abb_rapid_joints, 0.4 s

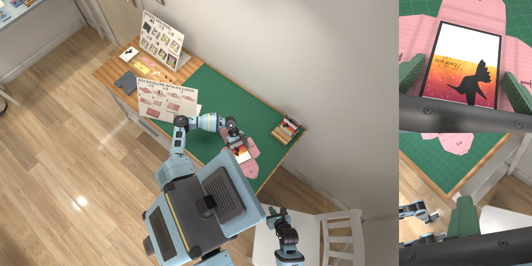R joints 104 56 -58 124 -79 69 -12, 450 -127 1000, 14 66 -74, 98 -21 1, 0. L joints 84 66 -60 96 -62 69 -72, 499 284 838, 1 -71 -70, -100 -1 0, 110. Torso joints 359. Base. Camera 113 -145 2399, 12 39 -91, 91 -42 -6
T_ROB_R: MoveAbsJ [103.7,56.0,-57.6,124.2,-79.2,69.0,-12.1], vmax, fine, tool0;
T_ROB_R: g_MoveTo 0.0;
T_ROB_L: MoveAbsJ [83.8,65.5,-60.1,96.0,-62.3,68.9,-71.9], vmax, fine, tool0;
T_ROB_L: g_MoveTo 110.0;
Set_torso [359.5];
Set_base [0.0,0.0,0.0];

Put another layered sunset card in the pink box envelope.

T_ROB_R: MoveAbsJ [103.7,56.0,-57.6,124.1,-79.2,69.0,-12.2], vmax, fine, tool0;
T_ROB_L: MoveAbsJ [91.0,63.3,-59.2,96.4,-67.3,75.4,-68.2], vmax, fine, tool0;
Set_base [0.0,0.2,0.0];
